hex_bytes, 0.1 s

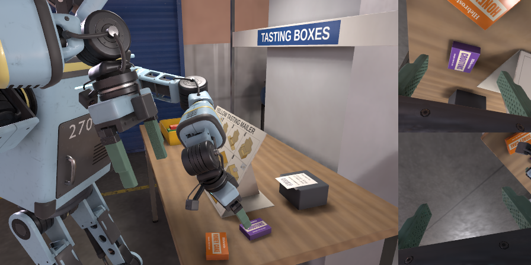R -96 189 412, 25 97 -8, 31 0 95, 98. L 81 437 620, 42 88 21, -44 0 90, 95. Base. Camera 1326, -1 31 95, 100 4 0

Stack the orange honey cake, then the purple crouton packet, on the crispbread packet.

8008008008008008001BA8008008007F97FC7F5225800800800
